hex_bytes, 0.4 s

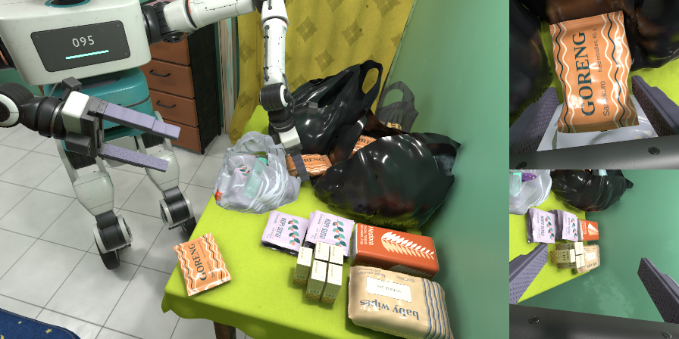R -160 368 455, 92 38 4, 37 -87 -33, 120. L 152 632 716, 37 93 5, 13 1 -99, 98. Camera 674, 1 67 74, 100 -2 0

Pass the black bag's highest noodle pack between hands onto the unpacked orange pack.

8008008008008008001007FC8048467F77F67FC3CB
